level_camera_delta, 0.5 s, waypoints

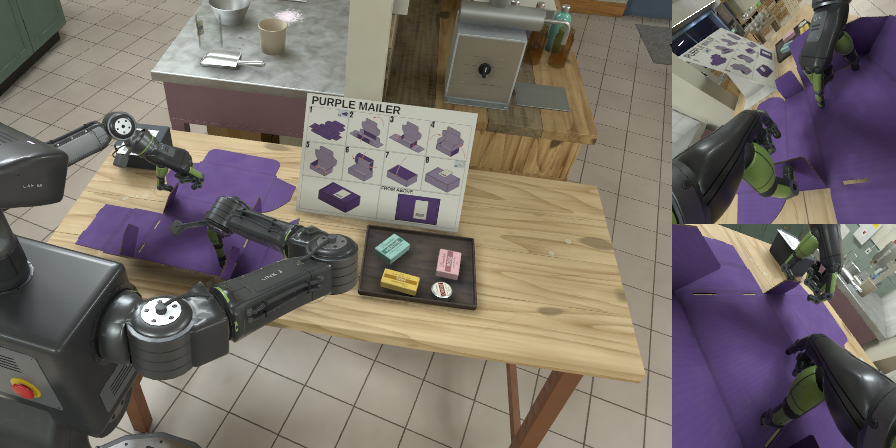R -235 1037 973, 0 100 1, -32 -1 95, 68, tips 16 -11 122, 16 101 125, 6 44 74, -10 40 66, -22 39 59. L -339 992 1115, 10 99 0, -99 10 -3, 29, tips 16 -17 107, 16 -78 108, 6 -43 74, -10 -40 66, -21 -39 60. Base. Camera 1051, 3 70 71, 100 -5 0

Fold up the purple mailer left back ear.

R501508497498500499484t499503500i500490503m500500500r500500500l500500500 L539544490500500500501t500501500i500500500m500500500r500500500l501500499 B500500500
